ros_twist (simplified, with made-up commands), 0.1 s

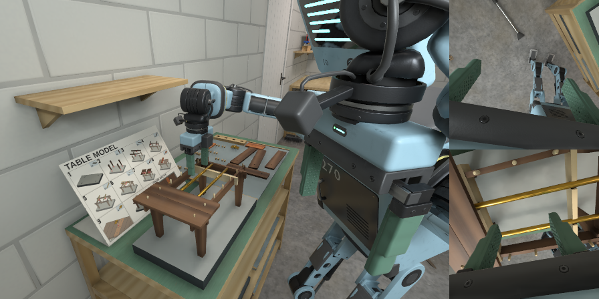R 505 -157 254, 1 0 -100, -65 -76 0, 65. L 400 317 440, 0 0 -100, 0 -100 0, 110. Base. Camera 573 491 621, -21 -88 -43, -97 22 1

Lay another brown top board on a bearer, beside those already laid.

right_twist: {linear: {x: -0.148, y: -0.189, z: -0.005}, angular: {x: 0.00, y: 0.00, z: 0.00}}
right_gripper: {position: 0.065}
left_twist: {linear: {x: 0.000, y: 0.000, z: 0.000}, angular: {x: 0.00, y: 0.00, z: 0.00}}
left_gripper: {position: 0.110}
cmd_vel: {linear: {x: 0.000, y: 0.000}, angular: {z: 0.00}}
